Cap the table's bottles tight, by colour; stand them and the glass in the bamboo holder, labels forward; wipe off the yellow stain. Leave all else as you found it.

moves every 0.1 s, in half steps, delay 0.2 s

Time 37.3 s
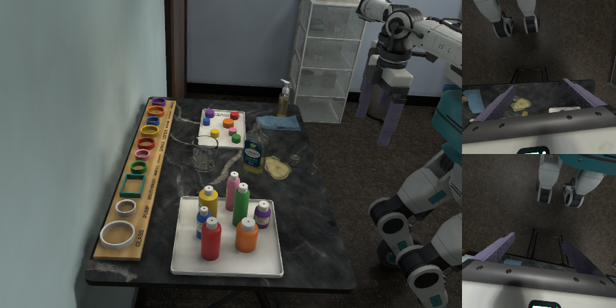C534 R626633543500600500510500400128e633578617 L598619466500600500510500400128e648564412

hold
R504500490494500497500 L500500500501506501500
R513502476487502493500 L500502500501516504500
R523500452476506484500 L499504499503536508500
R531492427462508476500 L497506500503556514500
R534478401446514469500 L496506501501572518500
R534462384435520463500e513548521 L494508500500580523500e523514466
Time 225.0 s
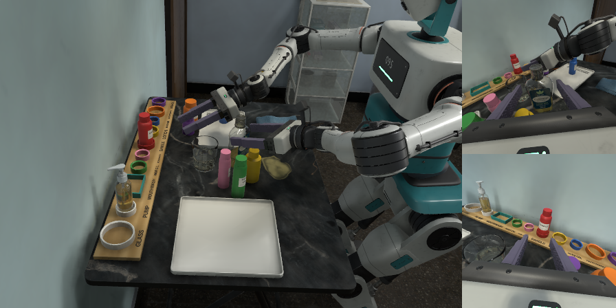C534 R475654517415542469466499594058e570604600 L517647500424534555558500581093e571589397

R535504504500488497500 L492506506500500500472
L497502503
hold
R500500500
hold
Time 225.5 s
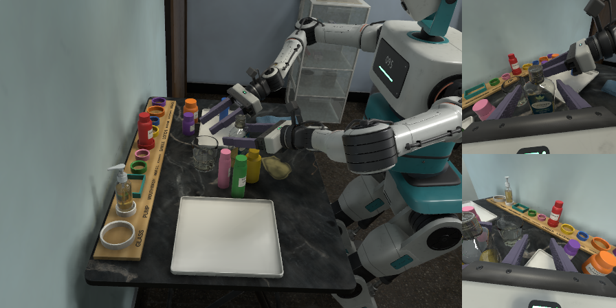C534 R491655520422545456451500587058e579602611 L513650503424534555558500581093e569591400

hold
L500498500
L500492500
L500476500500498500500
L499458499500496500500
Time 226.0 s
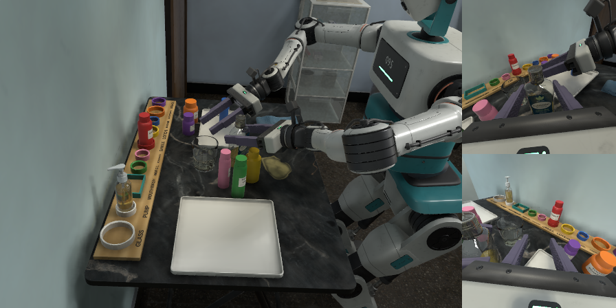C534 R491655519422546456451500587058e579601611 L513649503424534555558500581074e569590401

L499442499500494500500e500448503
L499426499500490500500
L497416497500488500500
L494414494500488500500
L483422489500486500500
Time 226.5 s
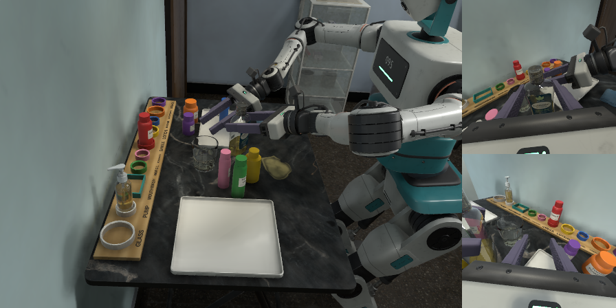C534 R491655520422546456451500587058e579601611 L512637503421534551554500584074e569580401

L468434482500484500500
L448452470501484501500
L427470457501484501500
L411480450500484500500
L405484448500484500500e503490500
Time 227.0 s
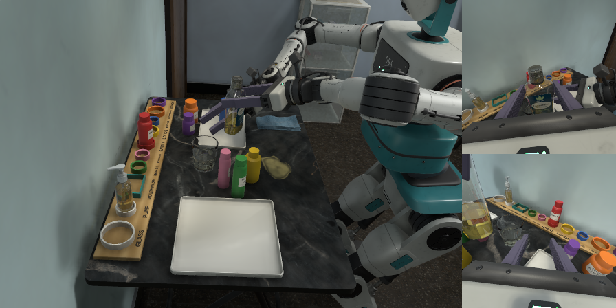C534 R491655520422545456451500587058e579601611 L505617498415535540542500591074e572566402

L407492446500484500500
L408502445499484501500
L411514448499484501500
L414530450500482500500
L417544450500482500500
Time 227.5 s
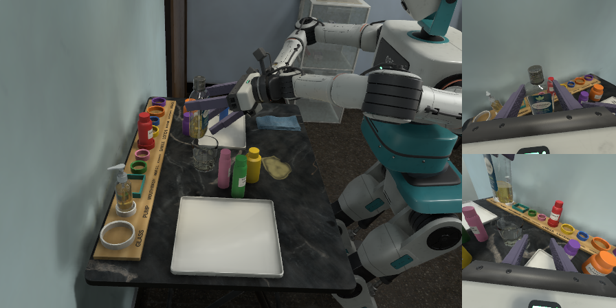C534 R491655520422546456451500587058e579601611 L480614484410535526528500596074e572566402

L419554453500484500500
L421558452500484503500
L422558453500484503500
L427556457500484500500
L436548462500486500500
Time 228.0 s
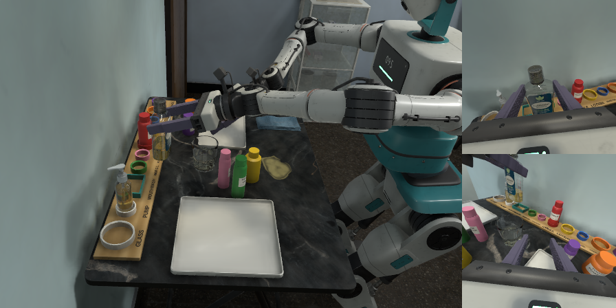C534 R491655520422546456451500587058e579601611 L456626470407534511512500599074e566576409

L452538472500490500500
L470524482500494500500
L486512491500496500500
L496506499
hold
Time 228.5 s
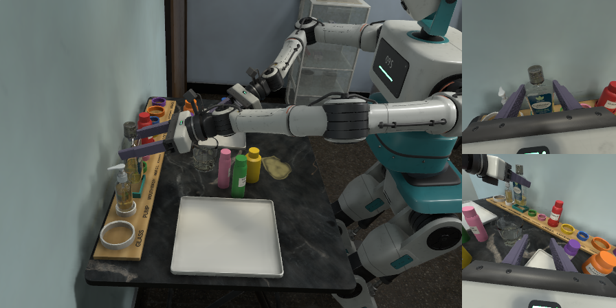C534 R491655519422546456451500587058e579601611 L441637460406534501501500600074e561587419

hold
hold
R511500494500498500500 L500504500
R530500487500494500500 L501510499
R555500476500490500500 L501516499
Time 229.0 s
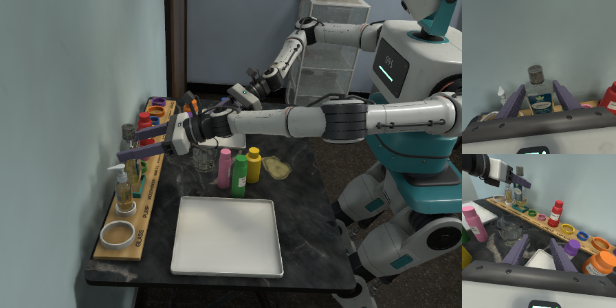C534 R491655520422546456451500587058e579601611 L440638460406534500500500600074e561588420

R581500465501486499500 L501522499
R600500456501482499500 L500524500e496512510
R612500448500480500500 L500524500
R608502438500478500500 L500518500497500500500
R592500428501478499500 L500512500
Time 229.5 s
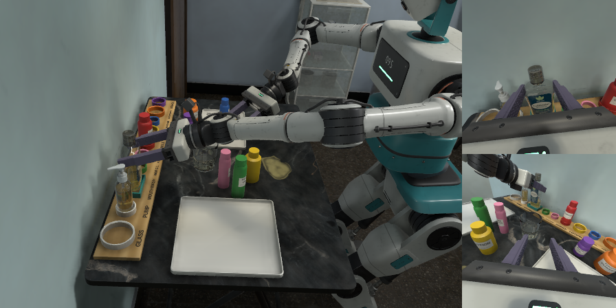C534 R505654513427546450444500583058e582602615 L440643460406534500500500600074e561591421

R568500424500480497500
R544500425499484499500
R524502442500488500500
R510500462500492500500
R504500482 L500502500
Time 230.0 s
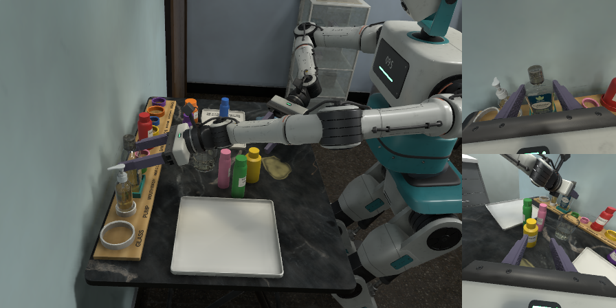C534 R530655495438547437429500570058e578606609 L440646460406534500500501600074e561592422

hold
hold
hold
hold
R494504494
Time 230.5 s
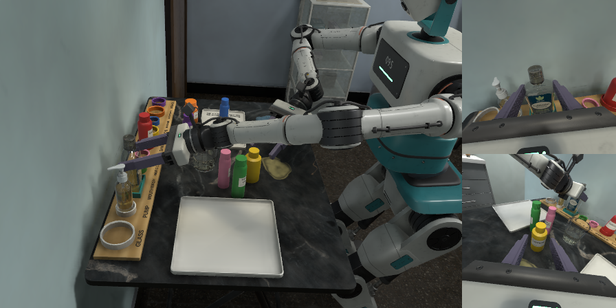C534 R533655488441547434426500567058e575607605 L440646460406534500500501600074e561592422

R487508487 L500504500500500500520
R479516479
R475520472
R473522470 L499500499
R475520472
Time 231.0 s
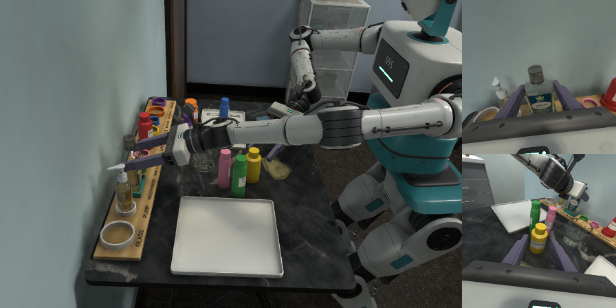C534 R530657485441547434426500567058e573608603 L440646460406534500500500600086e561593422

R480516477
R489510486501500499478
R494506494
hold
R500500500
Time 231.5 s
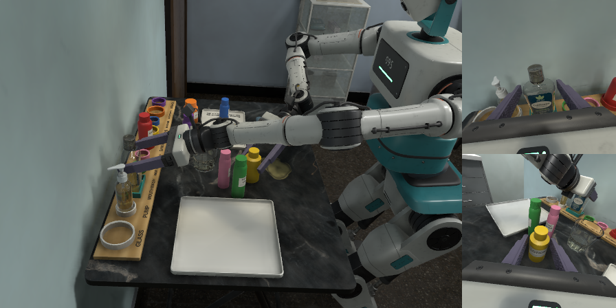C534 R524661478441547434426501567058e569611595 L440647460406534500500501600094e561593422

hold
hold
R500498500 L503498500
R500490500 L510496501
R500478500 L520492500
R499458501499504501500 L540486500
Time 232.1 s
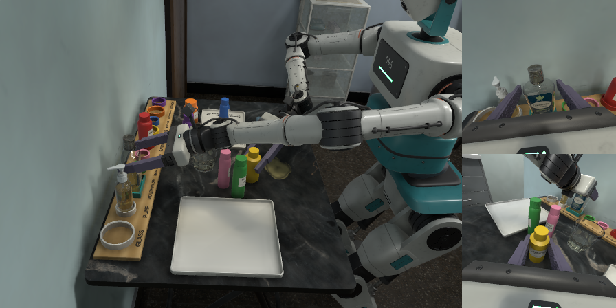C534 R524662478441548434426501567044e569611595 L440646460406534500500501600094e561593421

R497438503499508501500 L555480499
R487428510501512501500 L568472500500502497500
R470428518501516501500 L578468499500508494460
R446438531500520500500 L589460496497516492460
R428450544500522500500 L600452496496522487460e554430418
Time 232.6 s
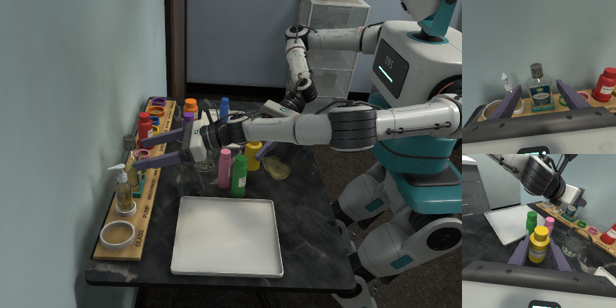C534 R522649479437547438430500571044e567603595 L452642460406534501501500600094e564586411

R416458552500522500500 L609448496496528487500e565426421
R411460555499522501500 L613450495496530487460e578436420
R409460554499520501500 L616468495497532489478e585470415
R411460555500520500500 L617490496500534492500e589506414
R411466558500522500500 L619516495500534494500e592538417
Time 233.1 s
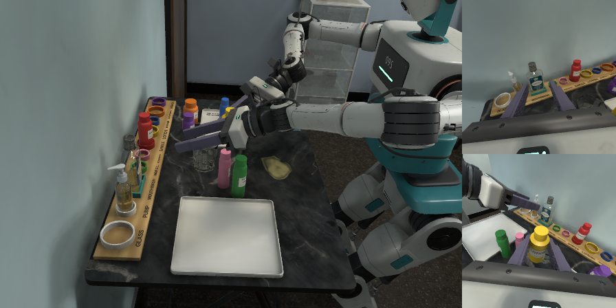C534 R503635491426547451445500584044e567593597 L480628458412543519522503597053e580570389

R409474556501522501500 L617536496500534497500e593554427
R409492556501522501500 L612548496503532497500e591560444
R411508558500522500500 L599556497503528497500e584556453
R411520558499522501500 L568564497501520499500e554554475
R411526558500522503500 L535568499499510499500
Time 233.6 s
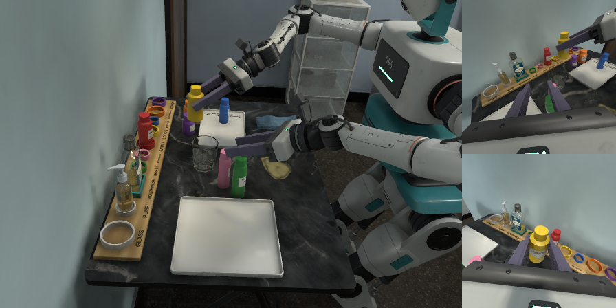C534 R480628505419548466461500592044e566588595 L509632457422547542548501588046e605579368

R409530559501522501500 L514558500
R411528558500522500500 L503536500
R419532552500522500500 L501518499
R429540545501520501500
R453552532501518501500 L500500500
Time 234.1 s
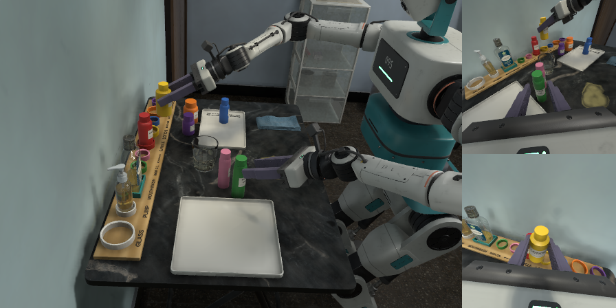C534 R454634521414547483481500598044e562592586 L522647457428547551558501581046e612589365

R476562518500518500500
R493554507500514500500
R500536500501508501500
R501518499
hold
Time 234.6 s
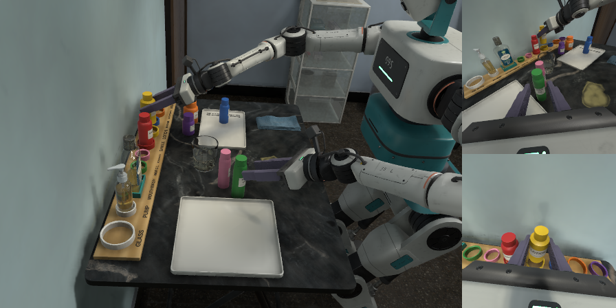C534 R440648531412548500500500600044e559600573 L522649457429548551558500581046e612589365

R501500501
hold
hold
R500502500
R501508501
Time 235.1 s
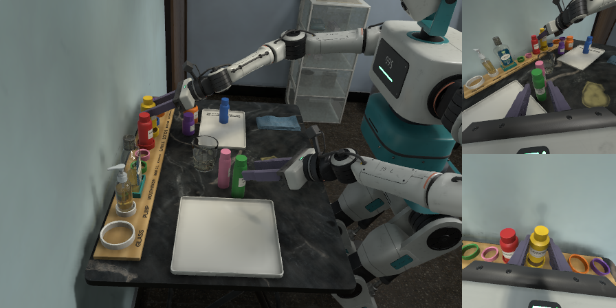C534 R440651531412547501501500600044e559602572 L522649457429548551558500581046e612589365

R501518501
R501522501
R500524500
R501524499
R501518499
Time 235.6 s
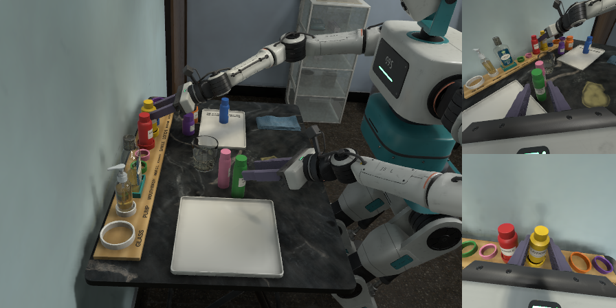C534 R440655531412547501501500600044e560604572 L522649457429548551558500581046e612589365

R500510500
hold
hold
R500502500499500499500 L494504503
R500502500499500499514 L489508508
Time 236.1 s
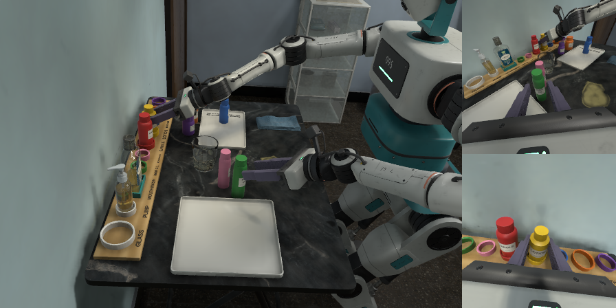C534 R440658531412547501501500600044e560606570 L522649457429548551558500581046e611589365

L479514516
L472520520501500501500
L470522521
L472520520
L479512516
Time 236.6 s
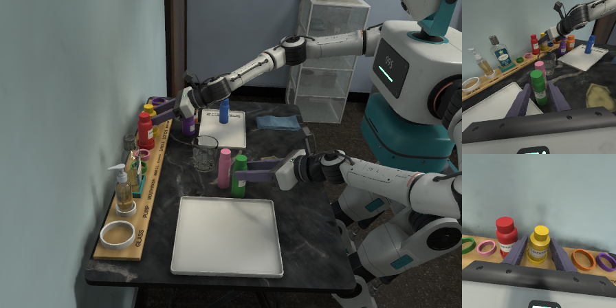C534 R440659531412547501501500600058e560606570 L518652460428547552559500581046e605591368

L486508508500500500478
hold
L499500501
hold
R503500500
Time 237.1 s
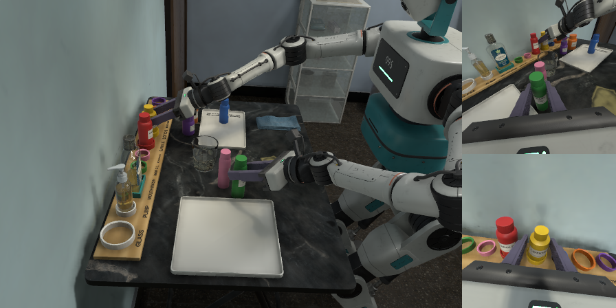C534 R440659531412547501501500600058e560606570 L513655463428547552559500581035e599594371

R508496500 L500492500
R517490500 L500480500
R534482500 L499460499500498500500
R551476503500500500493e507480552 L500440497500494500500
R569472507500504500500e513478561 L501424499500490500500
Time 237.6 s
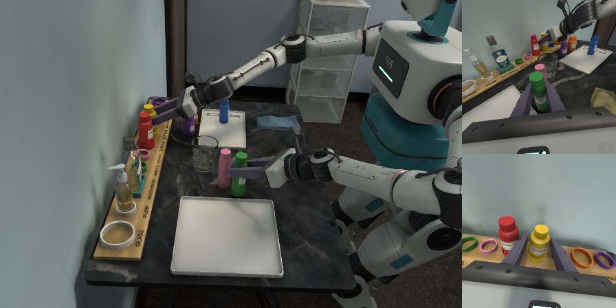C534 R442658531412547501501500600058e560605573 L513653464428547552559500581034e599592371

R588476514500508500500e520480568 L499414499500486500500
R603480521500510500500 L493414499500486500500
R612482527500514500500 L487418501500486500500
R603496527501516499500 L467434507500484500500
R586514524501516499500 L443450514500484500500e450460538
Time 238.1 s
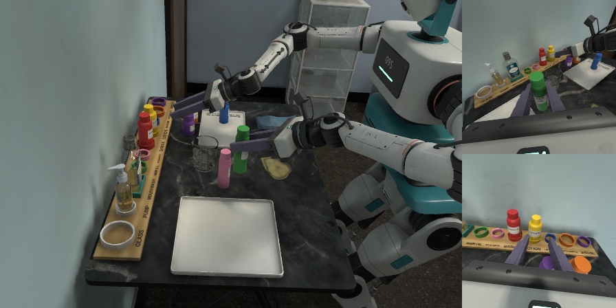C534 R464651534412547505506500600051e565601590 L512632463424547544550500586034e601581370

R557538517500514500500 L417470521500484500500e435466551
R530550510500510500500 L401482525500482500500e426476562
R513546504501508499500 L398490528501482501500e426486571
R504530501 L398492528500482503500
R500514500 L401504525499482501500
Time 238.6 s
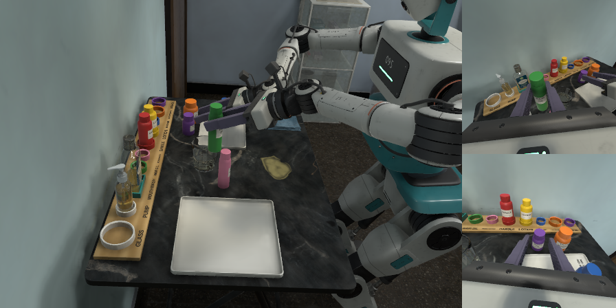C534 R484658540413547517519500598051e568605596 L492620468418548531535500594034e586571382

L405524524500482500500
R500502500 L409542522501482501500
L412554522500482503500
L415562523500482503500
L417564521499484501500
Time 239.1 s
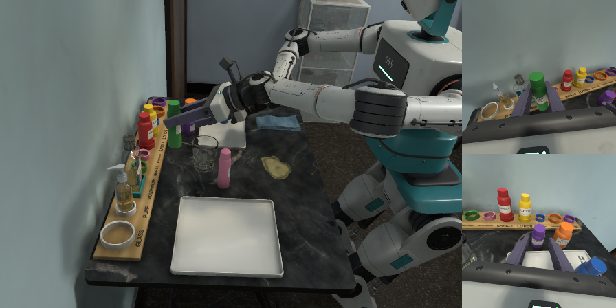C534 R484660540414547518520500598051e568607595 L465626475414548516518500598034e569573404

L419562518500484500500
L426556517500484500500
L448542513499488501500
L467526507500494503500
L484512501
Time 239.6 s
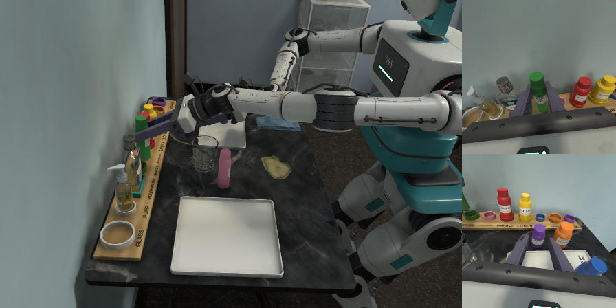C534 R484661540414547518520500598051e568607595 L443641481412548502503500600034e559588431

hold
hold
L500506497
L499512496
L499518496
L500524500
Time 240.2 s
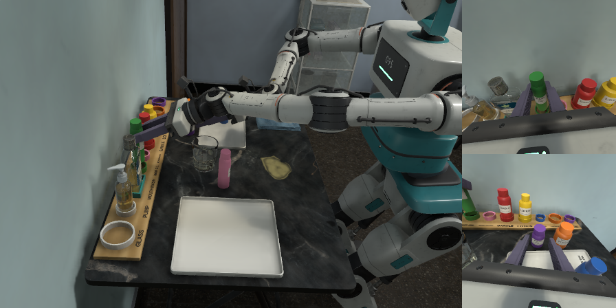C534 R484660540414547518520500598051e568607595 L441644481412547501501500600034e559592438

L500526500
L500526500
L501520499
L500512500
hold
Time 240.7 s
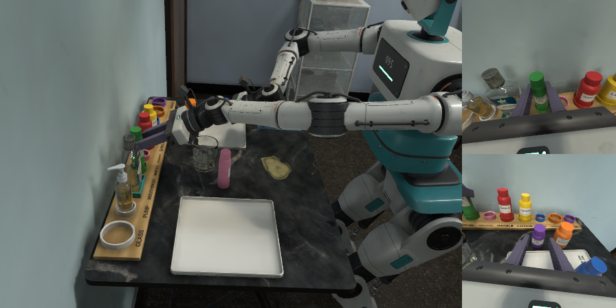C534 R484660540414547518520500598051e568607595 L440650481412547501501500600034e559597439

L500504500
hold
hold
R493504499
R486508500 L500504500499498499513
R475514503
